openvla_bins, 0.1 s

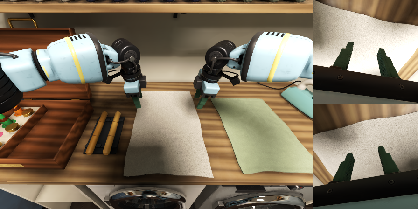R 177 -16 562, -8 65 75, -3 75 -66, 50. L -75 -18 558, 9 66 75, 1 -75 66, 50. Base. Head 0 42. Camera 504, 0 -74 -67

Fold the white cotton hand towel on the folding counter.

128 129 129 128 128 128 116 128 129 129 128 128 128 115 128 128 128 128 128
